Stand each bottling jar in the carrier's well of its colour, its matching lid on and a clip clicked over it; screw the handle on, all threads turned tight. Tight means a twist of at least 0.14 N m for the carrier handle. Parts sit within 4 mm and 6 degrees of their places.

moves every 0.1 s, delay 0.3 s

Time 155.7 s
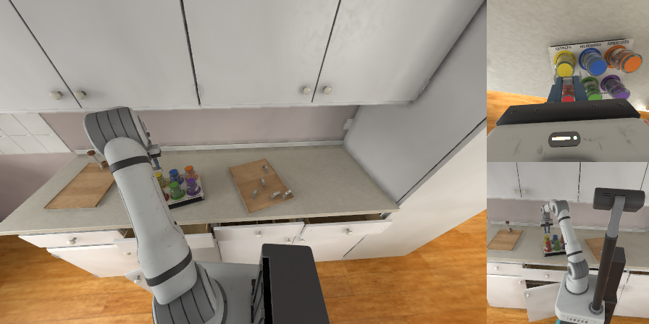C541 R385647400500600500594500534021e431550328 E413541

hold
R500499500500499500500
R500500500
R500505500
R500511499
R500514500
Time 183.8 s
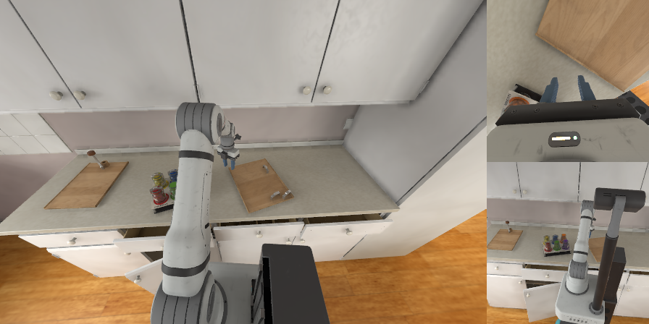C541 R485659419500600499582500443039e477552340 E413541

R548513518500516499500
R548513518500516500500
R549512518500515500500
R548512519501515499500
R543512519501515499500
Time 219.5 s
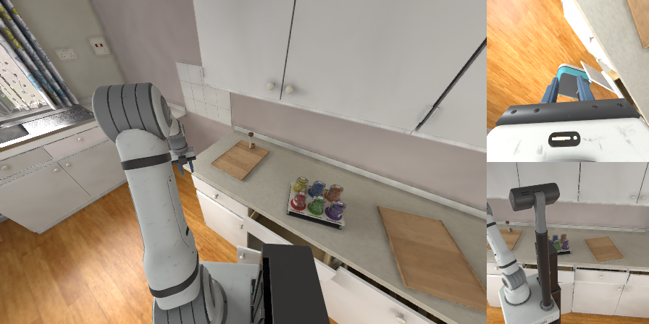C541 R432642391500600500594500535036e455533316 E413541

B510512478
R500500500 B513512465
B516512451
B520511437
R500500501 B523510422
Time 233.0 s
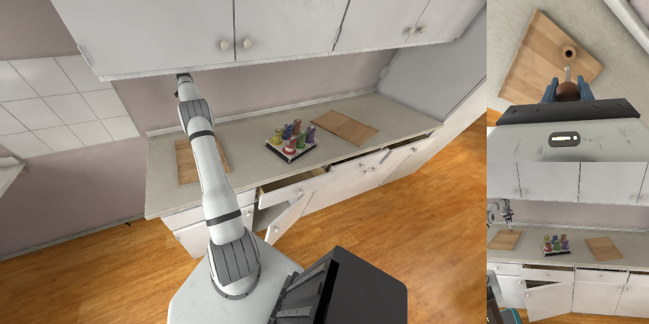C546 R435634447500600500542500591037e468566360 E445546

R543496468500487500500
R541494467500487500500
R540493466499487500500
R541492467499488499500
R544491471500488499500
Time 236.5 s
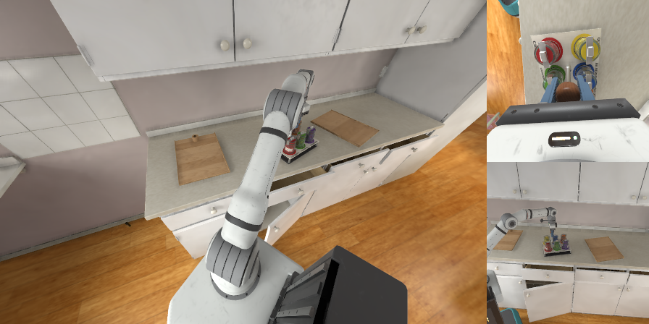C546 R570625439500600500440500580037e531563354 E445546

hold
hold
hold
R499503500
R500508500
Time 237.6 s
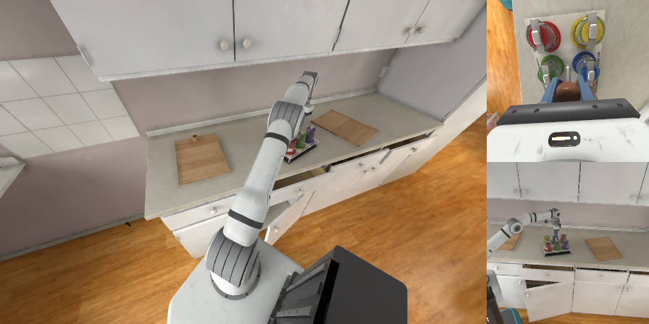C546 R573629441500600500440500580037e533569357 E445546

hold
hold
R500503500
R500507500500503500500
R500506500500516500500
R500501500500531499500
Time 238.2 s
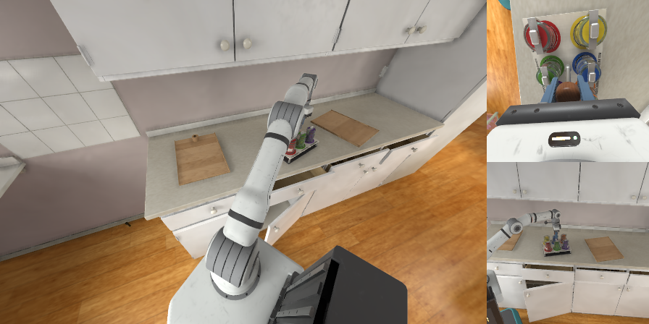C546 R573630441500600500440500580037e533569357 E445546

R500501500500544499500
R500501500500552499500
R500501500500554500500
R500501499500555500500
R500501499500555500500
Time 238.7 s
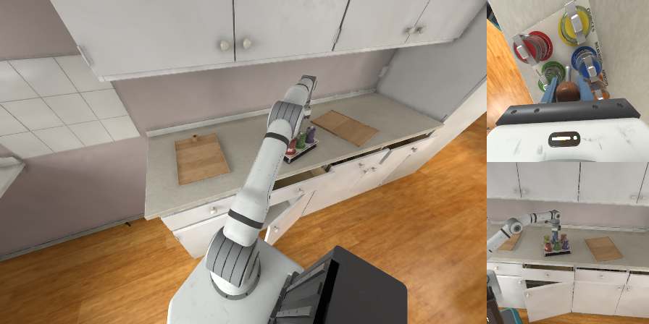C546 R573632441500600500498500600037e533568357 E445546

R500501499500555499500
R500501499500555499500
R500501499500555499500
R500501498500555499500
R500501498500555499500
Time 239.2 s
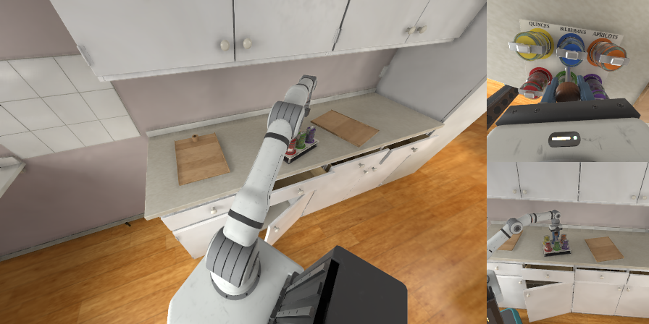C546 R573632441500600500579500561037e533569357 E445546

R500501498500555499500
R499501498500555499500
R499501498500555499500
R499501498500555498500
R499501498499555498500
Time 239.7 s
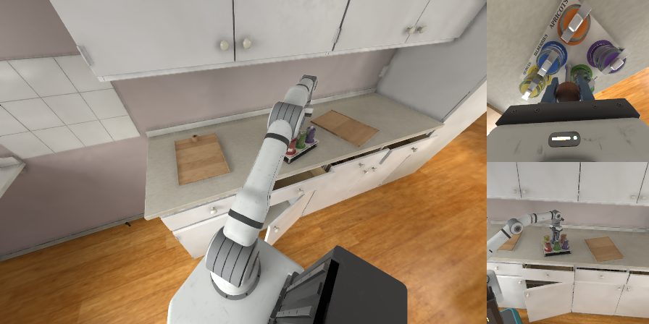C546 R573632441499600500589501454037e533569357 E445546

R498501498499555499500
R498501498499555500500
R498501499499555500500
R498501499499554500500
R498501499499554500500
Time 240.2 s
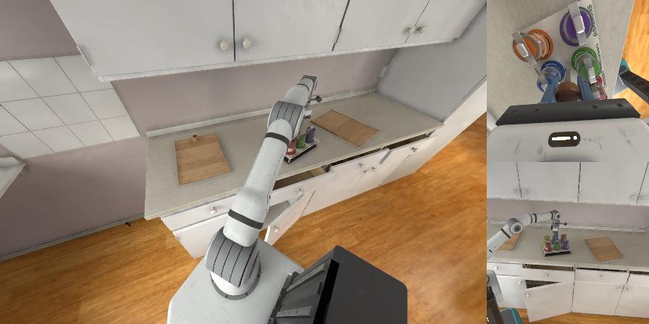C546 R573632441500600501516501401037e533568357 E445546

R498501499499555500500
R498501500499555500500
R498501500499555500500
R498501500499554500500
R499501500499548500500
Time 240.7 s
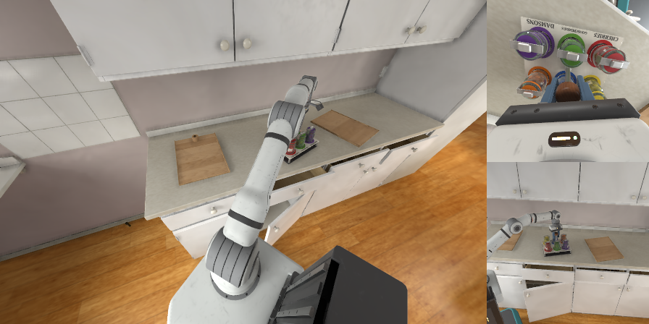C546 R574632441500600501417500444037e533568357 E445546

R499501500500539500500
R499501501500523500500
hold
R499501501500501500500
hold
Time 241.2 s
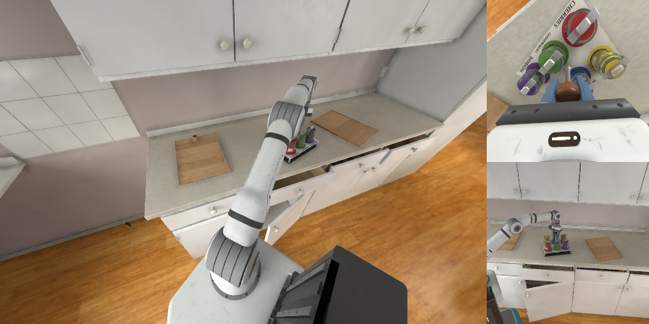C546 R573632441500600500401500516037e533569357 E445546

R499501501500500500511
hold
hold
hold
R501499499500497500500
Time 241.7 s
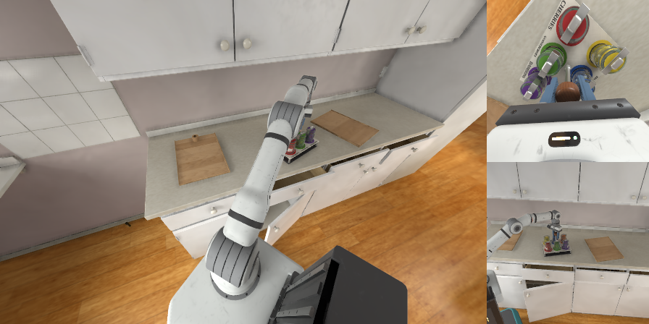C546 R573633441500600500402500519048e533569357 E445546

R501500500500484500500
R500500500500469500500
R500499500500457500500
R500498500500451500500
R500499500500448501500
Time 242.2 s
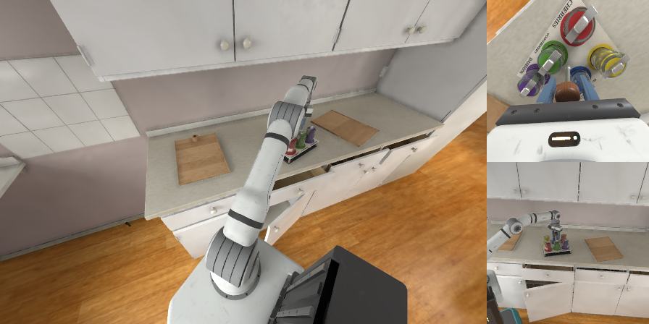C546 R573633441500600500400500495048e533569357 E445546

R500499500500447501500
R500499500500447500500
R500499500500447500500
R499499500500447501500
R500500500500447501500
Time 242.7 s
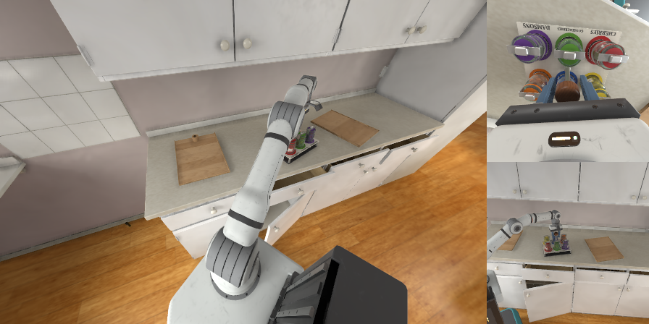C546 R573632441500600500447500415048e533568357 E445546

R500499499500447500500
R500499499500447500500
R500499500500447500500
R500499500499447500500
R500499500499447500500
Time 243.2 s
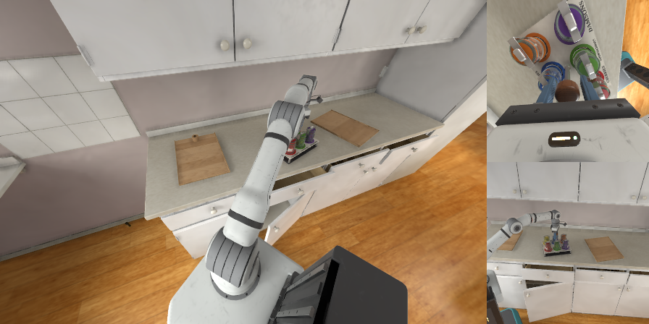C546 R573632441500600500552500414048e533568357 E445546

R500499500500447501500
R500499500500447501500
R500499500500447500500
R499499500500447500500
R500499500500447500500
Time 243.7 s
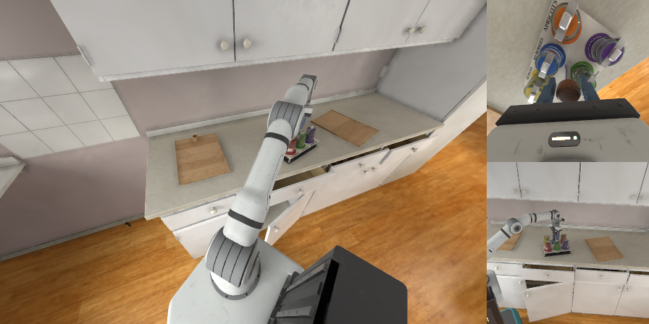C546 R573631441500600500599500487048e533568357 E445546

R501499500500447501500
R500499500500447501500
R500500500500447500500
R499499500500447500500
R500499500500447500500
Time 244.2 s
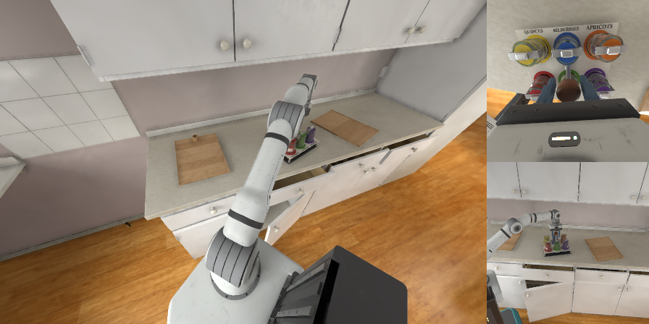C546 R573631441500600500564500577048e533568357 E445546

R500499500500447500500
R500499500500447500500
R500499500500448501500
R500499500500454501500
R500499500500462500500
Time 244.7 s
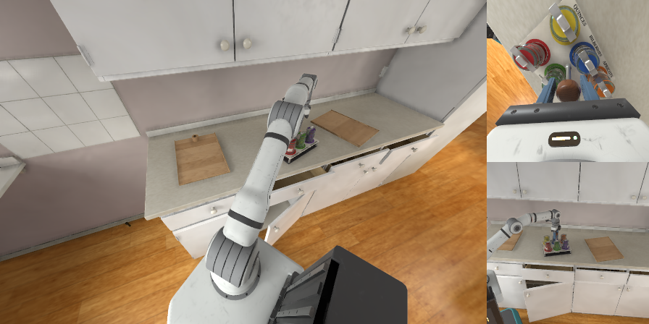C546 R573630441500600500470500595048e533568357 E445546

R500499500500478500500
R500500500500492500500
hold
R500499500500500500478
hold
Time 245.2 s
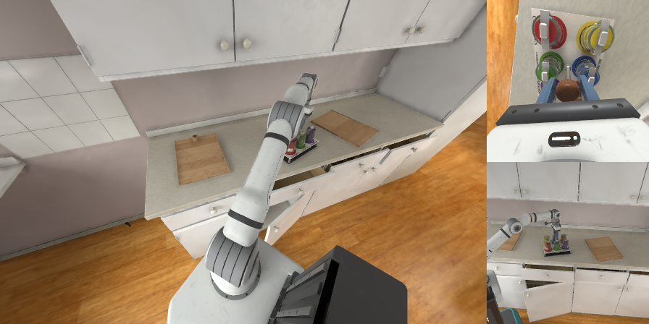C546 R573630441500600500424500565048e533568357 E445546

hold
hold
hold
hold
R499500500500503500500
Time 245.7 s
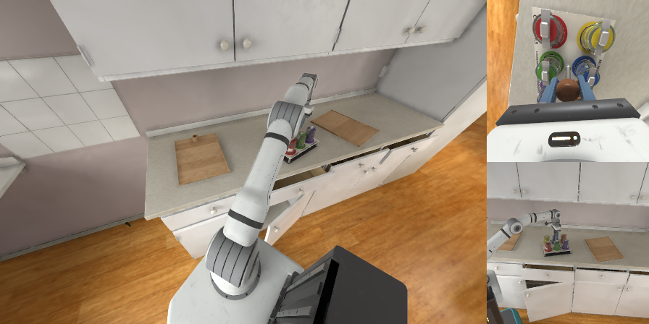C546 R573630441500600500424500565037e533569357 E445546

R499500500500516500500
R500500500500531500500
R500500500500543500500
R500500500500550499500
R500500500500552499500
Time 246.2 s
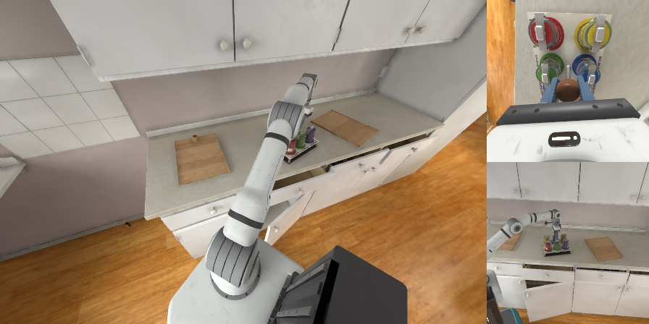C546 R573630441500600500449500586037e533569357 E445546

R500500499500553499500
R500500499500553500500
R500500499500553500500
R500500499500553499500
R500500499500553499500
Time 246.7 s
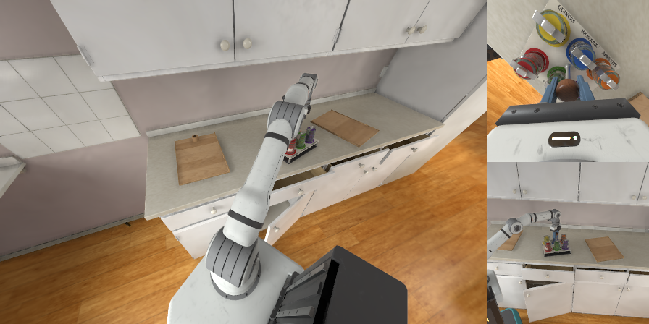C546 R573630441500600500534500594037e533568357 E445546

R500500499500553499500
R500500499500553499500
R500500499500553499500
R499500499500553499500
R499500499500553499500
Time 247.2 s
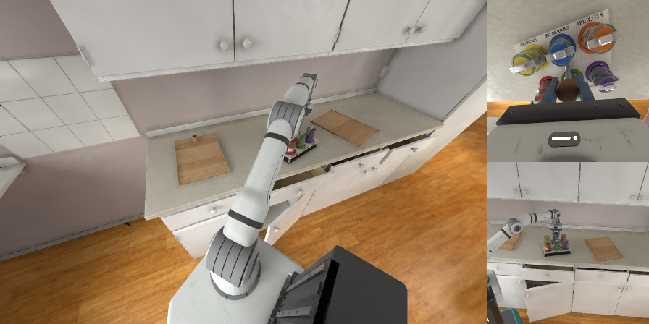C546 R573630441500600500597500523037e533569357 E445546

R499500499500553499500
R499500499499553499500
R499500499499553499500
R499500499499553499500
R499500499499553499500
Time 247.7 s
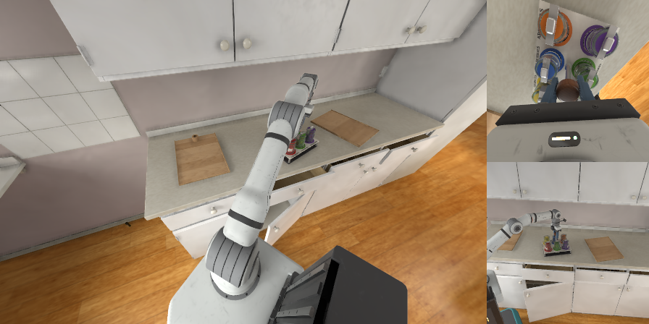C546 R573630441499600501572501430037e533569357 E445546

R499500499499553499500
R499500499499553499500
R499500499499553500500
R499500499499553500500
R499500499499553500500
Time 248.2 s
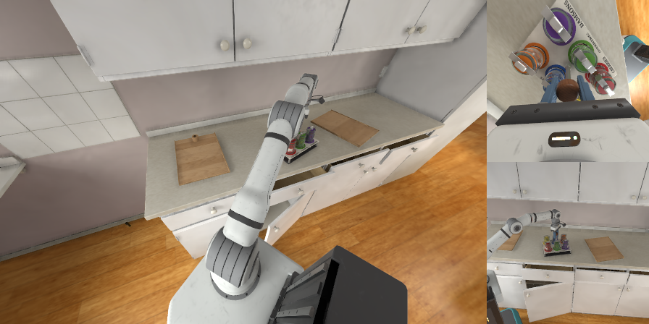C546 R573630441500600501470501404037e533568357 E445546

R499500499499553500500
R499500499499554500500
R499500500499552500500
R499500500500546500500
R499500500500538500500
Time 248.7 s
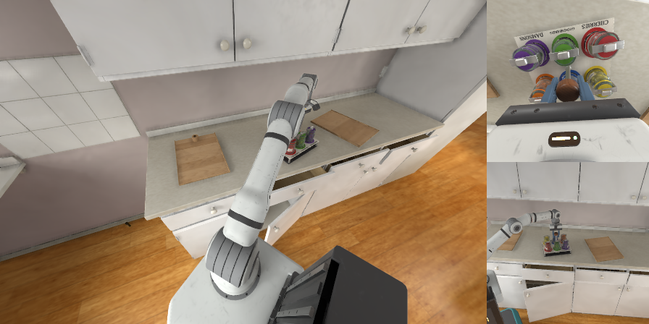C546 R573630441500600500404500474037e533568357 E445546

R499500500500523500500
hold
hold
hold
R499500500500500500511
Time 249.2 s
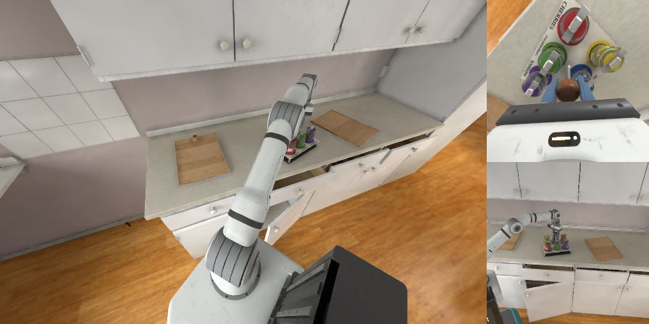C546 R573630441500600500402500519037e533569357 E445546

hold
hold
hold
R501499500500491500500
R501500500500476500500
R500500500500463500500
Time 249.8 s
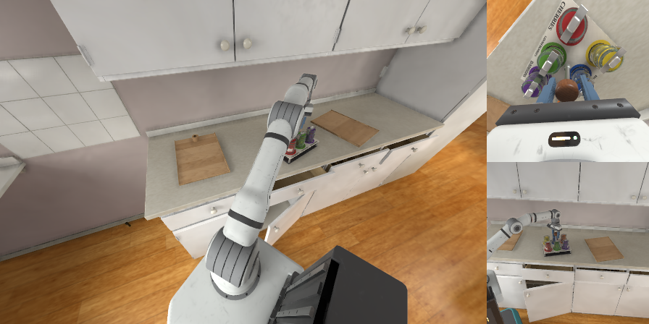C546 R573631441500600500402500519048e533568357 E445546

R500500500500453501500
R500499500500448501500
R500500500500447500500
R500499500500447500500
R500499499500447501500
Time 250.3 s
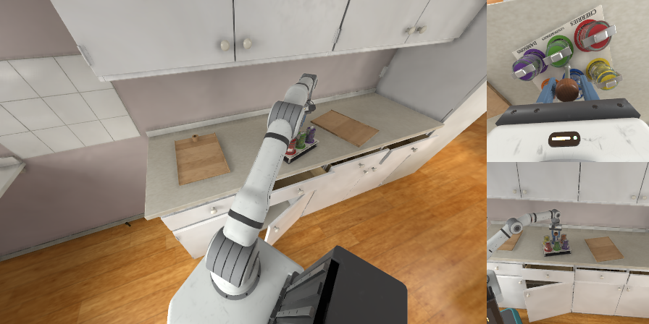C546 R573631441500600500419500442048e533569357 E445546

R500500500500447501500
R500500500500447500500
R499500500500447500500
R500500500500447500500
R500500500500447501500
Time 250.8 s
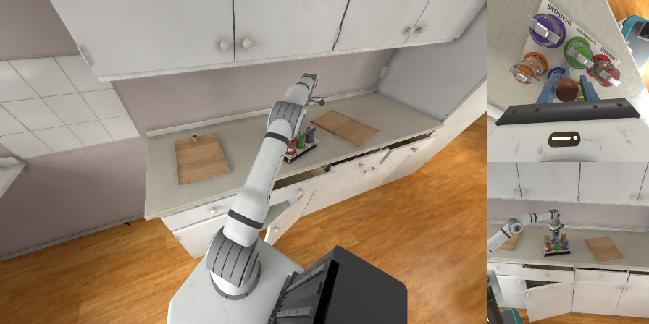C546 R573630441500600500505500400048e533568357 E445546

R500500500499447501500
R500500500499447500500
R500500500500447500500
R500499500500447500500
R500499500500447500500
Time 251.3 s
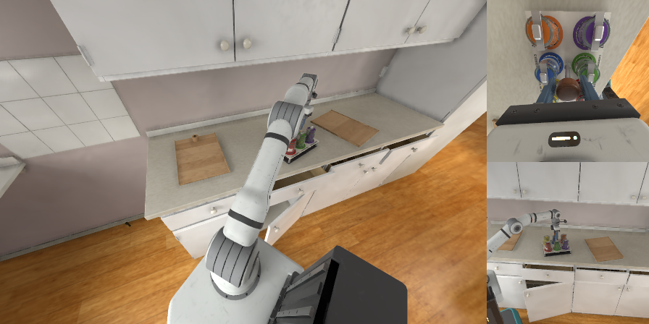C546 R573631441500600500587500450048e533569357 E445546

R500500500500447501500
R500500499500447501500
R500500500500447500500
R500500500500447500500
R500500500500447500500
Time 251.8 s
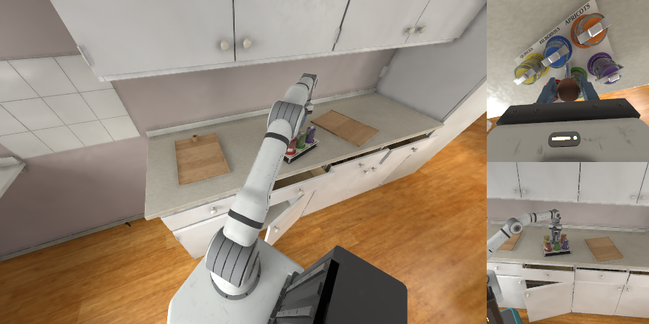C546 R573630441500600500589500546048e533568357 E445546

R500500500500447501500
R500499500500447501500
R500500500500447500500
R500500500500447500500
R499499500500447500500
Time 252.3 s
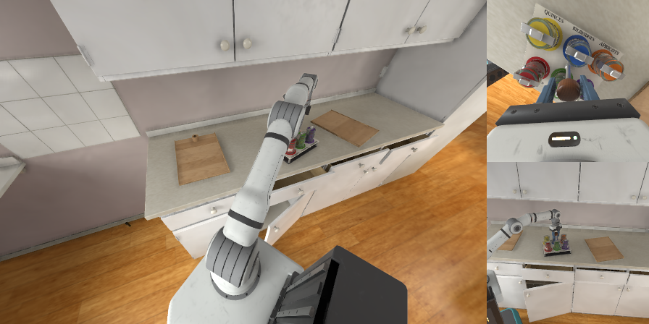C546 R573630441500600500509500600048e533569357 E445546

R500500500500451500500
R500500500500457500500
R500500500500470501500
R500500500500486501500
R500500500500497500500
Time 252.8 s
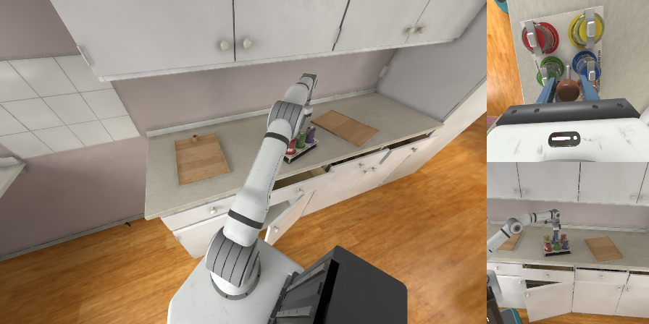C546 R573630441500600500429500570048e533568357 E445546

hold
R500499500500500500478
R500499500500500500500
R500500500
hold
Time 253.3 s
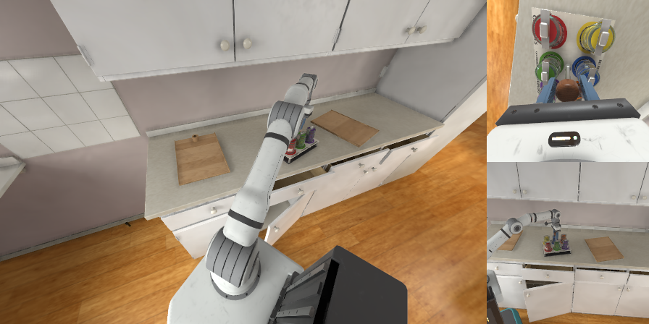C546 R573630441500600500424500565046e533569357 E445546

hold
hold
R500500500500509500500
R500500500500523500500
R500500500500537499500
R500500500500547499500
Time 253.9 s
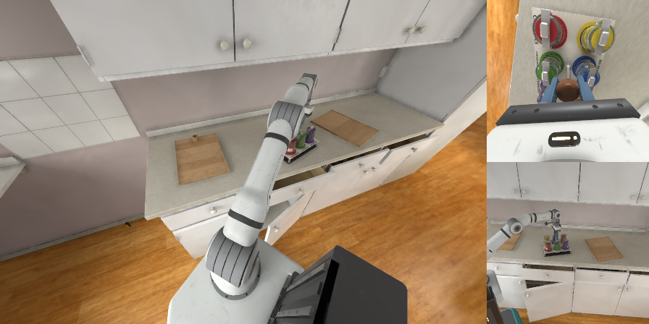C546 R573630441500600500425500566037e533569357 E445546

R500500500500551499500
R500500500500553499500
R500500499500553499500
R500500499500553500500
R500500499500553500500
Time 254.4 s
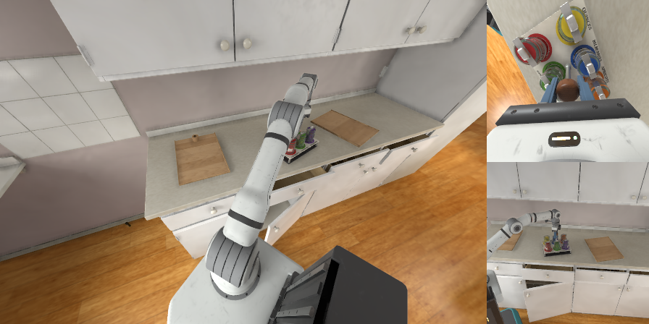C546 R573630441500600500505500600037e533568357 E445546

R500500499500553500500
R500500499500553500500
R500500499500553499500
R500500499500553499500
R500500499500553499500
